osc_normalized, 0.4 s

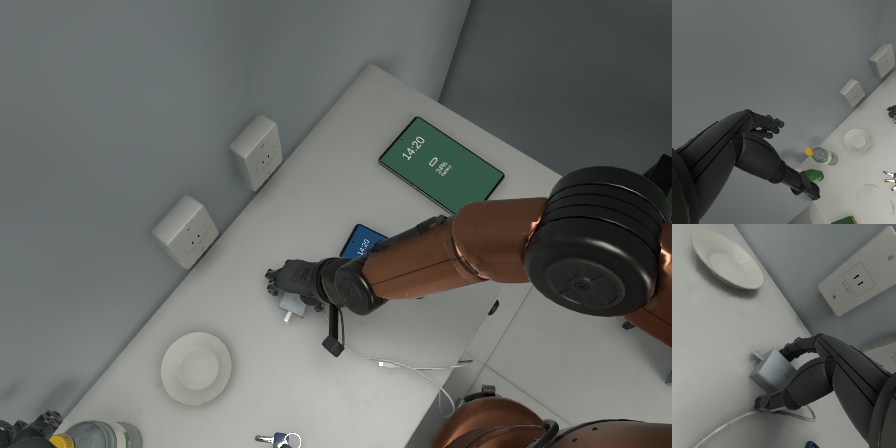R 603 -38 19, -2 6 -100, 98 18 -1, 63, tips 12 2 105, 20 77 106, 6 77 105, -9 34 55. L 542 201 496, 0 0 -100, -100 0 0, 81, tips 13 10 103, 18 -89 104, 3 -89 105, -11 -90 102. Camera 441 96 865, 20 -30 -93, -81 -59 1

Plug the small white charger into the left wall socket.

[0.003, -0.012, 0.007, 0.421, 0.085, 0.007, -0.56, 0.000, 0.000, 0.000, 0.000, 0.000, 0.000, 0.000, 0.000, 0.000, 0.000, 0.000, 0.000, 0.000, -0.001, 0.000, 0.000, 0.000, 0.000, -1.00, 0.000, 0.000, 0.000, 0.000, 0.000, 0.000, 0.000, 0.000, 0.000, 0.000, 0.000, 0.000]
